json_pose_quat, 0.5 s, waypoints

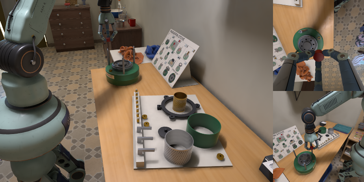R 357 421 300, 0 0 -100, -80 60 -1, 23, tips 0 -19 146, 17 10 145, -17 9 146. Base. Camera 228 -729 644, 21 82 -53, 97 -26 -1
{"arm": {"position": [0.357, 0.421, 0.300], "rotation": [0.001, -0.447, 0.895, -0.003], "gripper": 0.023, "thumb": [0.000, -0.019, 0.146], "index": [0.017, 0.010, 0.145], "middle": [-0.017, 0.009, 0.146]}, "base": [0.000, 0.000, 0.000]}

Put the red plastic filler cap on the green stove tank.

{"arm": {"position": [0.356, 0.423, 0.292], "rotation": [0.001, -0.452, 0.892, 0.001], "gripper": 0.008, "thumb": [0.000, -0.001, 0.137], "index": [-0.005, -0.003, 0.132], "middle": [0.005, -0.005, 0.132]}}
